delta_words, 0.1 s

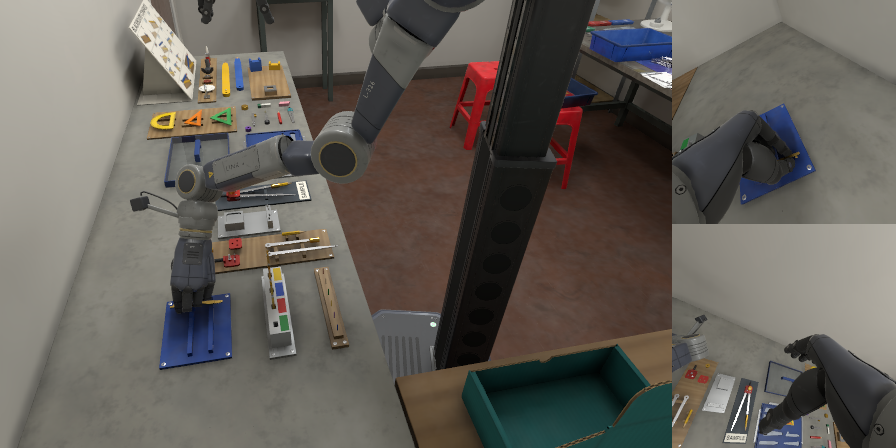R -181 231 907, 0 100 0, -100 0 7, 96, tips 15 -12 123, 21 106 124, 4 106 125, -13 107 122, -28 104 102. L -297 676 604, -26 97 -5, -20 0 98, 0, tips 15 -37 124, 16 -52 126, 7 -44 73, -10 -40 64, -22 -39 58. Base. Camera 700, 0 62 78, 100 0 0

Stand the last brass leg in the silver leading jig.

R right 0 L left 5 up 5 near 1 tipnear 2 tipleft 7t500497499i501504499m500500498r500500499l501500499 B500500500
